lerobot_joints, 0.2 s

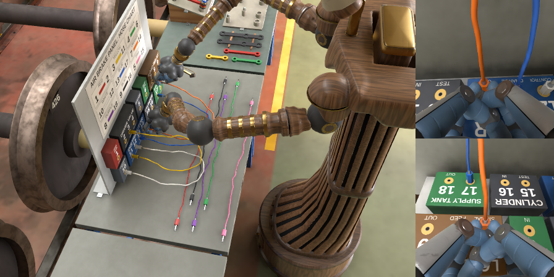R joints 37 99 -115 95 63 -49 26, 871 -194 204, 54 2 -84, 56 74 38, 0, tips 0 28 135, -29 2 100, 4 16 174, -15 -5 174. L joints 17 84 -116 77 57 -52 30, 872 20 68, 49 -3 -87, -56 75 -34, 0, tips 0 -28 135, -29 -2 101, 4 -16 173, -14 4 173. Torso joints 436. Base. Camera 221 1337 1705, 17 -62 -77, -98 -22 -4
{"right_j1.pos": 37.0, "right_j2.pos": 99.0, "right_j3.pos": -114.7, "right_j4.pos": 94.7, "right_j5.pos": 63.1, "right_j6.pos": -48.7, "right_j7.pos": 25.8, "right_grip.pos": 0, "right_thumb_x.pos": 0.0, "right_thumb_y.pos": 28.2, "right_thumb_z.pos": 134.5, "right_index_x.pos": -29.3, "right_index_y.pos": 1.9, "right_index_z.pos": 100.4, "right_middle_x.pos": 4.4, "right_middle_y.pos": 15.8, "right_middle_z.pos": 173.6, "right_ring_x.pos": -14.7, "right_ring_y.pos": -4.5, "right_ring_z.pos": 173.9, "left_j1.pos": 17.1, "left_j2.pos": 84.3, "left_j3.pos": -115.6, "left_j4.pos": 77.4, "left_j5.pos": 57.3, "left_j6.pos": -51.8, "left_j7.pos": 30.1, "left_grip.pos": 0, "left_thumb_x.pos": 0.0, "left_thumb_y.pos": -28.3, "left_thumb_z.pos": 134.5, "left_index_x.pos": -29.5, "left_index_y.pos": -2.0, "left_index_z.pos": 100.7, "left_middle_x.pos": 4.0, "left_middle_y.pos": -16.3, "left_middle_z.pos": 173.4, "left_ring_x.pos": -14.3, "left_ring_y.pos": 4.5, "left_ring_z.pos": 173.4, "t1.pos": 435.7, "forward.pos": 0.0, "left.pos": 0.0, "turn_left.pos": 0.0}

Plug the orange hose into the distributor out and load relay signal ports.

{"right_j1.pos": 36.3, "right_j2.pos": 98.8, "right_j3.pos": -114.9, "right_j4.pos": 93.0, "right_j5.pos": 64.0, "right_j6.pos": -48.1, "right_j7.pos": 24.6, "right_grip.pos": 0, "right_thumb_x.pos": 0.0, "right_thumb_y.pos": 34.5, "right_thumb_z.pos": 121.5, "right_index_x.pos": -25.4, "right_index_y.pos": 0.0, "right_index_z.pos": 113.9, "right_middle_x.pos": -3.5, "right_middle_y.pos": 3.4, "right_middle_z.pos": 165.9, "right_ring_x.pos": -4.0, "right_ring_y.pos": 4.4, "right_ring_z.pos": 167.7, "left_j1.pos": 16.5, "left_j2.pos": 83.9, "left_j3.pos": -115.3, "left_j4.pos": 75.4, "left_j5.pos": 58.2, "left_j6.pos": -51.3, "left_j7.pos": 28.6, "left_grip.pos": 0, "left_thumb_x.pos": 0.0, "left_thumb_y.pos": -34.5, "left_thumb_z.pos": 121.0, "left_index_x.pos": -25.5, "left_index_y.pos": 0.0, "left_index_z.pos": 113.0, "left_middle_x.pos": -3.8, "left_middle_y.pos": -4.3, "left_middle_z.pos": 166.9, "left_ring_x.pos": -3.7, "left_ring_y.pos": -4.1, "left_ring_z.pos": 167.0, "t1.pos": 435.9, "forward.pos": 0.1, "left.pos": 0.1, "turn_left.pos": 0.0}
